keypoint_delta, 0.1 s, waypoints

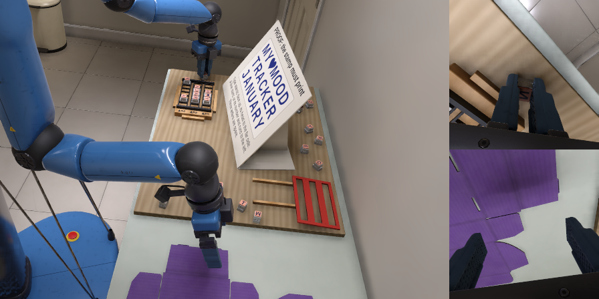R 71 712 506, 26 97 -2, 8 0 100, 94. L 23 799 1293, -1 100 0, 83 0 56, 17. Base. Camera 839, 8 67 74, 99 -12 0

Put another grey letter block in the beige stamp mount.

R502501501498499499498500499 L499490500488500491516500509
